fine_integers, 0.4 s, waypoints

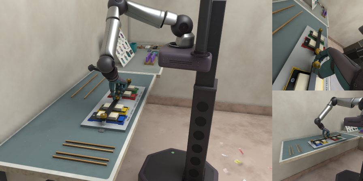R 333 253 65, 0 0 -100, -9 -100 0, 19, tips 18 29 124, 25 62 125, 5 64 125, -10 43 56, -22 42 51. Base. Camera -136 1280 573, 30 -87 -39, -94 -33 1
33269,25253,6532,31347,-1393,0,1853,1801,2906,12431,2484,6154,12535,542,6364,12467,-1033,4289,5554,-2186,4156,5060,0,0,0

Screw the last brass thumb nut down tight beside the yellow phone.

33286,25157,6561,30563,-7301,-26,366,2212,6373,10847,2111,4381,11836,523,4827,11693,-1071,4240,5602,-2132,4133,5087,-7,6,4
